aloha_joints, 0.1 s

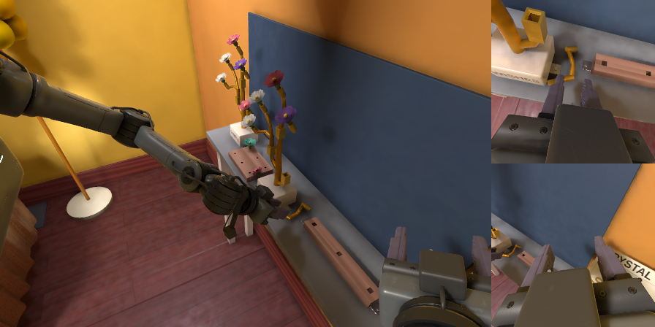R joints 11 50 11 115 -51 -9 46, 583 -323 334, 83 49 -27, 56 -76 34, 65. L joints 45 19 -77 94 -1 -78 80, 574 -1 70, 75 4 -66, 5 -100 0, 29. Torso joints 417. Base. Camera 304 -388 616, 32 70 -64, 90 -43 -3
[0.792, 0.324, -1.348, 1.649, -0.010, -1.358, 1.396, 0.31, 0.195, 0.880, 0.191, 2.006, -0.896, -0.164, 0.795, 0.69, 0.417, 0.000, 0.000, 0.000]

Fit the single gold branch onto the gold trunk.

[0.792, 0.278, -1.332, 1.522, -0.005, -1.293, 1.392, 0.31, 0.194, 0.880, 0.191, 2.007, -0.896, -0.164, 0.796, 0.69, 0.417, 0.000, 0.000, 0.000]
